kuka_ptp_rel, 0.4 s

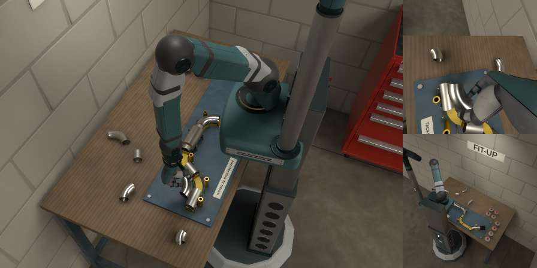R joints -43 49 131 -1 15, 256 216 970, -52 -28 -80, 71 38 -59, 19, tips 15 22 124, 15 67 125, 7 45 62. Torso joints 880. Base. Camera 14 849 2162, 16 -58 -80, -96 -27 0

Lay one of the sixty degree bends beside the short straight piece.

PTP_REL {A1 4.53, A2 1.91, A3 7.04, A4 -8.83, A5 -12.02}
GRIP(3.7)
